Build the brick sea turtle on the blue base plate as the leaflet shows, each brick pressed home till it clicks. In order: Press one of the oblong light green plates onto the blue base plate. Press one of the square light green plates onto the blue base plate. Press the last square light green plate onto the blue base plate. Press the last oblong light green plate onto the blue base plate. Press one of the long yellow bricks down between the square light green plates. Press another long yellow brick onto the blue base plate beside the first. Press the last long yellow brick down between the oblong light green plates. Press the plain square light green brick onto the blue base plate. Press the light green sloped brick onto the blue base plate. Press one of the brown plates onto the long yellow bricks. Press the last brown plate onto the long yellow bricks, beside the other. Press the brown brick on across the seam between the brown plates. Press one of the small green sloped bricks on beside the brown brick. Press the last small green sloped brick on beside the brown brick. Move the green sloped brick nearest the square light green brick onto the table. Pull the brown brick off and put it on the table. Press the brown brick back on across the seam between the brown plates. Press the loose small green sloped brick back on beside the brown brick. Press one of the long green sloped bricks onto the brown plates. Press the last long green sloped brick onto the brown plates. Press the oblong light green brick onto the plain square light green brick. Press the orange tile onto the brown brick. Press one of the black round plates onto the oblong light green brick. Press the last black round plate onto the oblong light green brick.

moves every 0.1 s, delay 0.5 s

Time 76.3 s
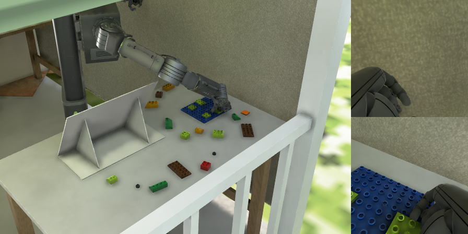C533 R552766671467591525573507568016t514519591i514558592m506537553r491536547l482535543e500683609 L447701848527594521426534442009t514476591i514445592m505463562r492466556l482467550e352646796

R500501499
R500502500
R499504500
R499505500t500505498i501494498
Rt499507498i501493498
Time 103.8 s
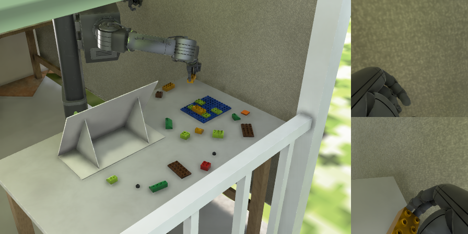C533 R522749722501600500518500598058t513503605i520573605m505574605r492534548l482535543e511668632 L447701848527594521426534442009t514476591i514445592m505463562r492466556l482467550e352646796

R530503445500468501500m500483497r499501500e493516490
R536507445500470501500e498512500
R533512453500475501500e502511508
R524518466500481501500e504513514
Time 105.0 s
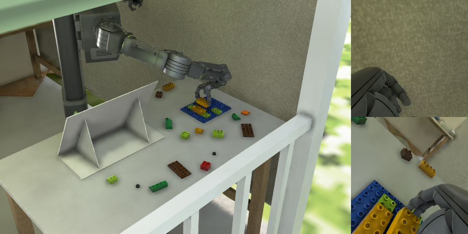C533 R537755675500600500434500575058t513503605i520573605m506574605r491536547l482535542e504680616 L447701848527594521426534442009t514476591i514445592m505463562r492466556l482467550e352646796

R500501500
R499503500499500500500
R499506500
R499508499
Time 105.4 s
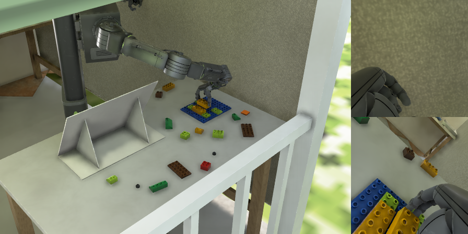C533 R537756675500600500434500575058t513503605i520573605m506574605r491536547l482535542e504680617 L447701848527594521426534442009t514476591i514445592m505463562r492466556l482467550e352646796

R500509499
R500508499
R499506499
R498504498
R497502498
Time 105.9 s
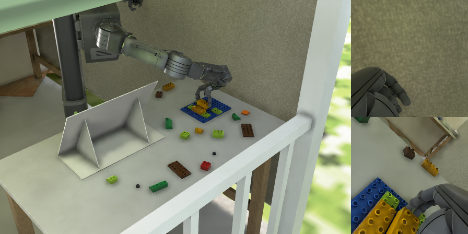C533 R537757675499600499434501575058t513503605i520573605m506574605r491536547l482535542e505681618 L447701848527594521426534442009t514476591i514445592m505463562r492466556l482467550e352646796

hold
hold
R499501499
R498501499
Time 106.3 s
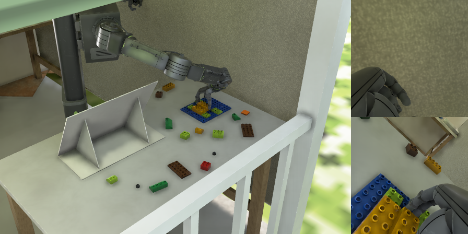C533 R537760675499600499434501575058t513503605i520573605m506574605r491536547l482535542e504683619 L447701848527594521426534442009t514476591i514445592m505463562r492466556l482467550e352646796

R499501499
R500501498
hold
R500502499
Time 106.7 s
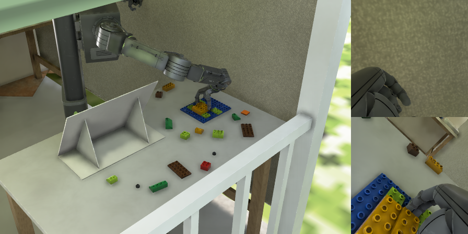C533 R536761675500600499434501575058t513503605i520573605m506574605r491536547l482535542e504683618 L447701848527594521426534442009t514476591i514445592m505463562r492466556l482467550e352646796

R499504499
R499506499
R499507499
R500509499
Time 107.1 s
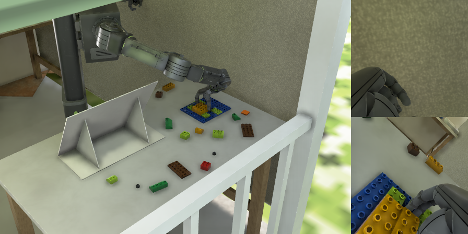C533 R536761675499600499434501575058t513503605i520573605m506574605r491536547l482535542e504683618 L447701848527594521426534442009t514476591i514445592m505463562r492466556l482467550e352646796

R500510499
R500511499
R499511498
hold
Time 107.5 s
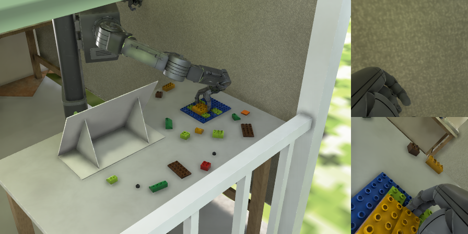C533 R536761675500600499434501575058t513503605i520573605m506573605r491536547l482535542e504683619 L447701848527594521426534442009t514476591i514445592m505463562r492466556l482467550e352646796

hold
R499504499t501527497i499486499m499488498
R499499499500500500500t500509500i500495500m500496500
R500498499t500499500i500501500m500501500
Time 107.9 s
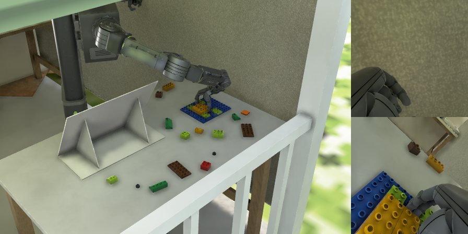C533 R536762675500600499434501575058t513503605i520573605m506573605r491536547l482535542e504684619 L446701848527594521426534442009t514476591i514445592m505463562r492466556l482467550e352646796

Ri500502500
Rt500499500i500502500m500502500
R498498500t500499500i500502500m500502500
R498497500t500496500i500506500m500506500r500500501l500500501
R499494500i500505500m500505500r500499504l501498502
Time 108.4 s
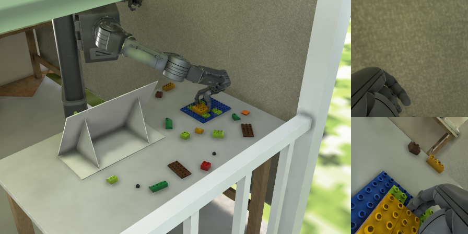C533 R536762675500600499434501575059t513501604i521573605m506573605r491536547l482535542e504684619 L447701848527594521426534442009t514476591i514445592m505463562r492466556l482467550e352646796

R499482502500503500500t500498500r500499503l500499503e501487494
R498469508500506500500i499503500m500503500r500499505l500499505e501480491
R494466526500514500500t500498500i499505500m499505500r500499504l500499504e501480492
R490473543501522500500r500499504e503483499
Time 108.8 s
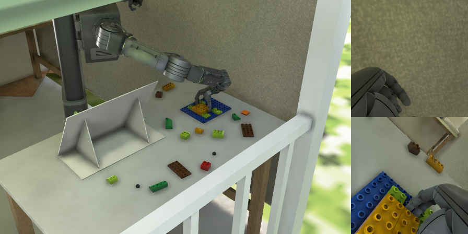C533 R536762675500600499434501575064t513499604i521576605m506576605r491536547l482535542e504684618 L447701848527594521426534442009t514476591i514445592m505463562r492466556l482467550e352646796

R488484554501528500500i500502500r500500502l501499502
R487491556501531500500r500500502
R485496553501532500500
R483498549501532499500
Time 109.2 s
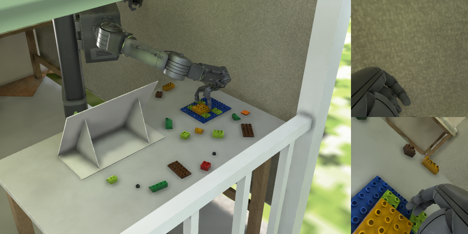C533 R536756676500600499436501577072t513496604i520581605m506581605r491535551l482534546e504680616 L447701848526594521426534442009t514476591i514445592m505463562r492466556l482467550e352646796

R481498542501529499500l500501501e511472524
R480499535501526499500e513465532
R478500528501524500500e510462535
R475501523501521500500e507478528
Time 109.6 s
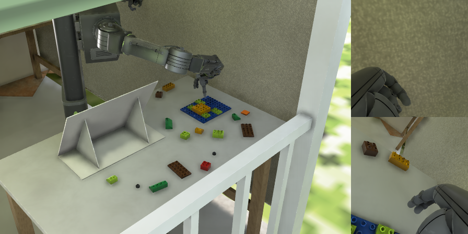C533 R532749696500600498467502594078t513494604i520585605m505585605r491534555l482532549e507674619 L447701848526594521426534442009t514476591i514445592m505463562r492466556l482467550e352646796

R472501521502520501500e502507509 Le501500501
R473501519502520500500
R468502520501524499500
R462502521501528499500
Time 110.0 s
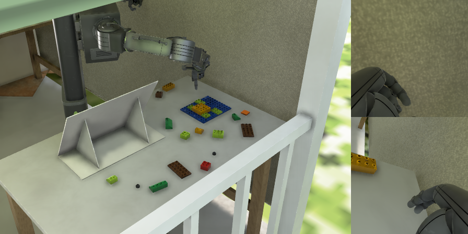C533 R526749710500600498502502600078t513494604i520585605m505585605r491534556l482533550e511663630 L447701848526594521426534442009t514476591i514445592m505463562r492466556l482467550e352646796

R453505524501531499500
R448508526501531499500e494550534
R454513522501525499500e494538539
R466518515501518499500e494528534
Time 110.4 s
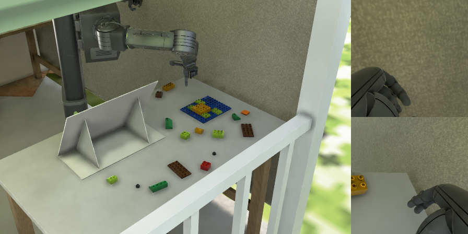C533 R516750718499600499526502597078t513494604i520585605m505585605r491534556l482533550e511670631 L447701848527594521426534442009t514476591i514445592m505463562r492466556l482467550e352646796

R481516507501510499500
R491510502
hold
hold
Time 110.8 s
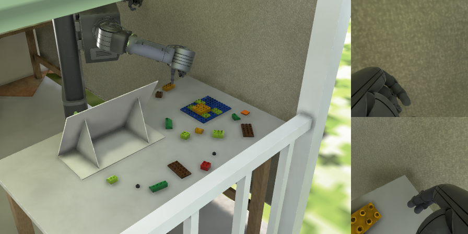C533 R502752725499600499555501583078t513494604i520585605m505585605r491534556l482533550e509684637 L447701848526594521426534442009t514476591i514445592m505463562r492466556l482467550e352646796

hold
R500508499
R501516498500501500500
R501518498
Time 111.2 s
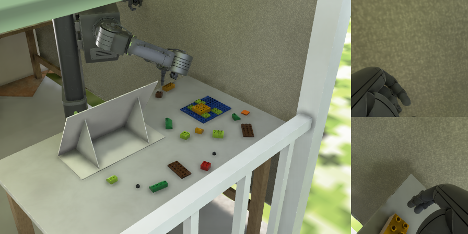C533 R494757730500600500568500573078t513494604i520585605m505585605r491534556l482533550e507692645 L447701848526594521426534442009t514476591i514445592m505463562r492466556l482467550e352646796

R500514498
R499508499500500500500
hold
hold
